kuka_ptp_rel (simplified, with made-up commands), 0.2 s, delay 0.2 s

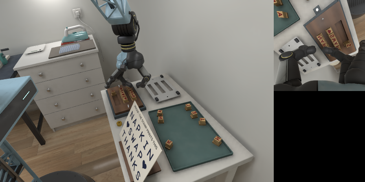R joints 14 47 54 116 -55 50 -85, 581 254 80, 0 -5 -100, -92 38 -2, 18, tips 0 -22 158, 30 124 157, 0 20 160, -30 124 157. Torso joints 486. Base. Camera 583 -400 502, 1 82 -57, 99 -9 -12

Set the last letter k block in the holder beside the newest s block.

PTP_REL {A1 1.74, A2 0.54, A3 -2.63, A4 -3.80, A5 4.42, A6 1.04, A7 7.51}
GRIP(18.6)
